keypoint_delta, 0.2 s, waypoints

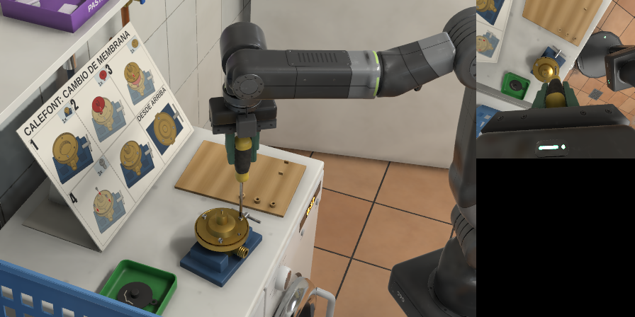R 19 907 1043, 0 100 0, 98 0 18, 29. Camera 1152, 1 66 75, 100 -1 0

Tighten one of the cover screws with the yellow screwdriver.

R501507500509500499489500503
